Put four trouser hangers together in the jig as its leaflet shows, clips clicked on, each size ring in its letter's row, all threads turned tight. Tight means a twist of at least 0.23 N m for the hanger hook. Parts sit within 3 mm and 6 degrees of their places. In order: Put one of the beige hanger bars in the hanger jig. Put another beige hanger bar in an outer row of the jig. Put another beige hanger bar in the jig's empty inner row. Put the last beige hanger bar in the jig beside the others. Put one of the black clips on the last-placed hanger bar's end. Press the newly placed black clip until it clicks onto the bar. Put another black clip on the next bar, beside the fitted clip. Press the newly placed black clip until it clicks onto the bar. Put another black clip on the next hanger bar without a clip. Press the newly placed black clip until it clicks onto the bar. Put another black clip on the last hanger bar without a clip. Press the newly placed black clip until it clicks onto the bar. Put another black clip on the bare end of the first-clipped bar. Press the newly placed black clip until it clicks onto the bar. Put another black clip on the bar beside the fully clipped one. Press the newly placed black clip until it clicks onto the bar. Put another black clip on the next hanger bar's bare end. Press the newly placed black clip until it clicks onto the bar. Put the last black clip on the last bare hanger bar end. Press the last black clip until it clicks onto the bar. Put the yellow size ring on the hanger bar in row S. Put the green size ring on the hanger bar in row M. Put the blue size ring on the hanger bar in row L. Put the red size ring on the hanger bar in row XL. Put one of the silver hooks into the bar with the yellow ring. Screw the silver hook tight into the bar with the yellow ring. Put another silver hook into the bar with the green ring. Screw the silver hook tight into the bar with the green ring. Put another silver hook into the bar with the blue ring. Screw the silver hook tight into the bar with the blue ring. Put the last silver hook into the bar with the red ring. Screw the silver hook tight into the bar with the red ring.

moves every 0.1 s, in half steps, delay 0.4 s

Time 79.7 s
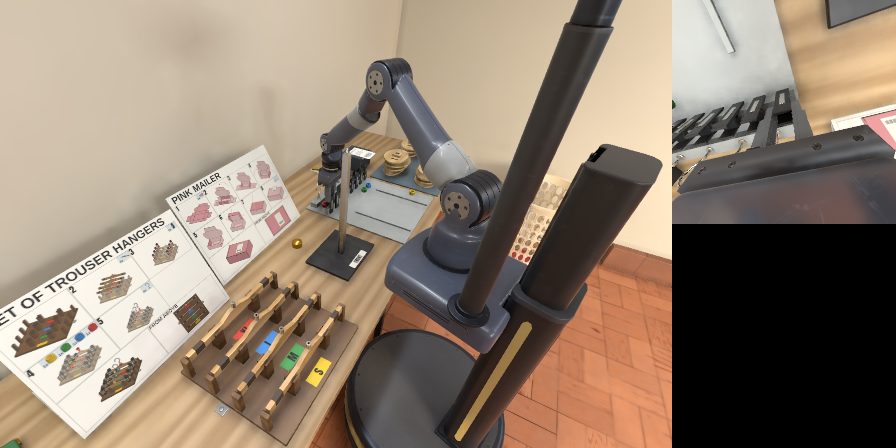C538 R503680523500600500452500412023e538558479

R450426459
R423440435498500499500
R412450420
R415454412
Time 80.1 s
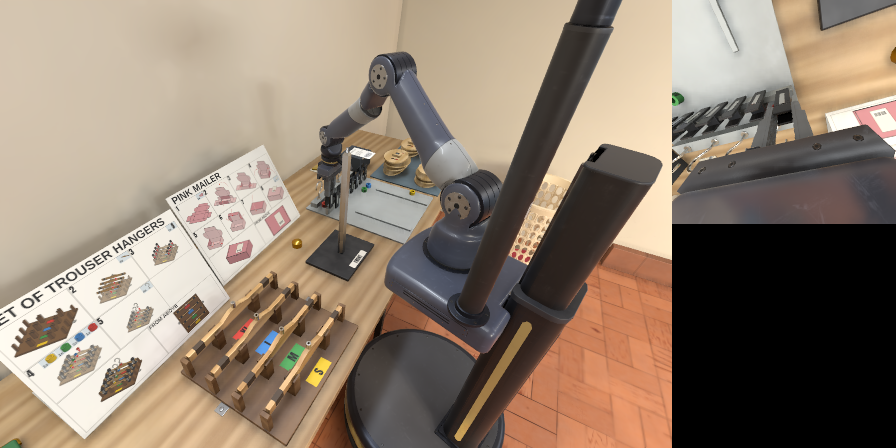C538 R500669522499600501452500412023e540551474

R421456408
R425456404
R433460396
R442466391
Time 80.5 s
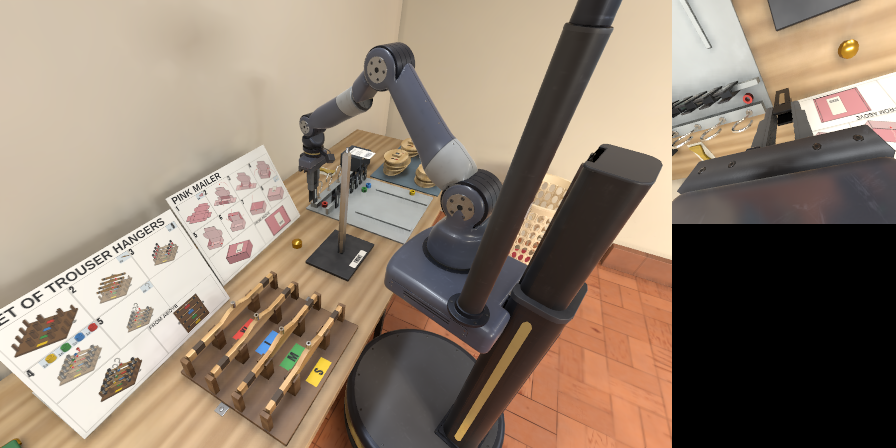C538 R483657506500600500452500412023e534547463

R451472384
R461474382
R470478375
R480484377
